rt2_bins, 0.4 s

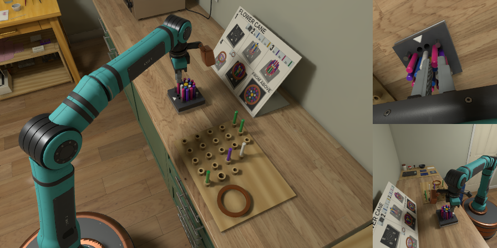R 619 480 122, 0 0 -100, 0 100 0, 11. Camera 444 -363 861, 15 62 -77, 97 -24 0

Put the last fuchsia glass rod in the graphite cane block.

0 128 128 125 128 128 128 255
